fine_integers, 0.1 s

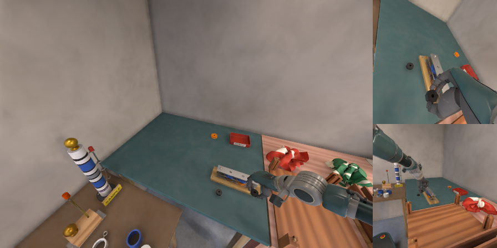R 416 -310 896, -1 0 -100, 91 41 -1, 24, tips 15 24 124, 23 63 125, 6 62 125, -10 43 56, -22 42 51. Base. Camera 139 -7 1454, 82 -1 -57, -2 -100 0
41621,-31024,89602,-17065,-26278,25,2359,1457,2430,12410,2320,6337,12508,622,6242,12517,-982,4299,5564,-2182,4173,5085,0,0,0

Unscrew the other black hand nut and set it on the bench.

40992,-30594,87478,-19272,-24678,40,872,1554,3948,12026,2190,5638,12314,608,5513,12222,-996,4243,5585,-2146,4173,5085,-4,-3,-1
